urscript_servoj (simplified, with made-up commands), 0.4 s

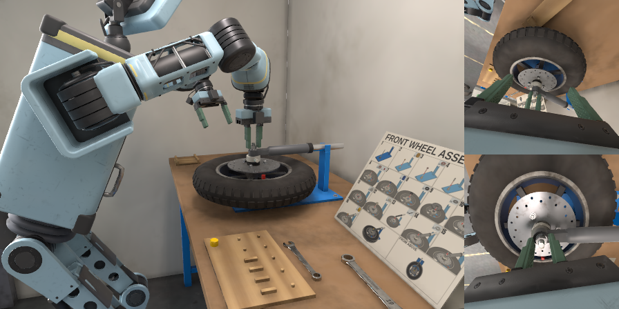R joints 138 -5 -120 72 123 -69 145, 514 61 202, 0 0 -100, 99 17 0, 28. L joints 112 71 -77 130 97 -68 -2, 427 218 260, 24 -44 -86, 88 48 0, 110. Torso joints 419. Base. Camera 158 -994 449, 25 94 -25, 97 -26 -2
right: servoj([2.4039, -0.0932, -2.0930, 1.2609, 2.1530, -1.2107, 2.5392])
right: rq_move(190)
left: servoj([1.9552, 1.2382, -1.3384, 2.2719, 1.6872, -1.1869, -0.0294])
left: rq_move(0)
set_torso([0.419])
set_base([0.000, 0.000, 0.0000])

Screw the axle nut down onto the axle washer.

right: servoj([2.3495, -0.0648, -2.0026, 1.2598, 2.0509, -1.2741, 1.8833])
left: servoj([1.9579, 1.2378, -1.3363, 2.2721, 1.6892, -1.1893, -0.0282])
set_torso([0.418])
set_base([0.000, 0.000, -0.0005])
